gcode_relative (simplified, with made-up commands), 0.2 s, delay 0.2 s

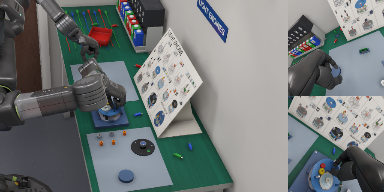R 503 -33 63, 0 0 -100, 100 -6 0, 0, tips 15 38 124, 16 56 125, 6 44 74, -10 40 66, -21 39 60. L 442 247 112, 0 0 -100, -94 -35 0, 11, tips 15 -28 124, 15 -66 125, 6 -43 74, -10 -40 66, -21 -39 59. Base. Camera 163 -1469 1246, 24 76 -60, 97 -25 8

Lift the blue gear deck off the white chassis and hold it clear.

T1 G91 G1 X0.4 Y-0.1 Z10.6
T1 M100 (thumb) -0.8 -5.4 1.9
T1 M100 (index) -1.4 6.0 2.0
T1 M100 (middle) 0.0 0.1 -2.4
T1 M100 (ring) 0.1 -0.1 -2.4
T1 M100 (little) 0.5 0.0 -2.4
